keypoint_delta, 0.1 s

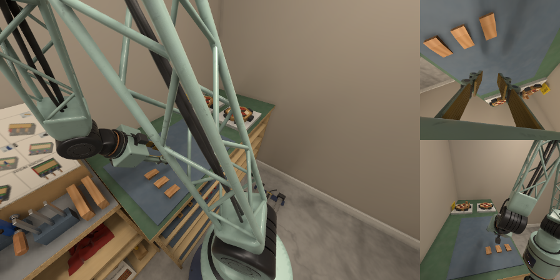R -202 483 454, 38 75 54, -49 -32 81, 48. Base. Head -52 41. Camera 601, 0 66 75, 100 0 0

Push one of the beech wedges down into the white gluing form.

R482507462514488506498502499
